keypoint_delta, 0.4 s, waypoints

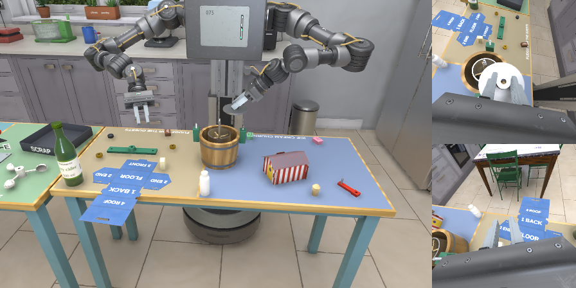R -267 473 933, 25 57 -78, -95 0 -31, 21. L 82 461 1070, -71 69 10, 14 0 99, 29. Base. Camera 702, 0 52 85, 100 -1 0

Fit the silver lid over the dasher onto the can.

R500500500 L438506453497500472504500527 B500500500
